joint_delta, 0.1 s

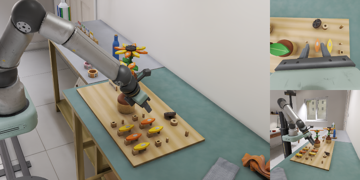R joints 76 38 45 111 3 18 -54, 525 -300 114, 56 8 -82, 14 -99 0, 40. Torso joints 468. Base. Camera -49 -1157 816, 44 73 -52, 87 -49 5

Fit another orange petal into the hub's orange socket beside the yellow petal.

R482520477529515400526500
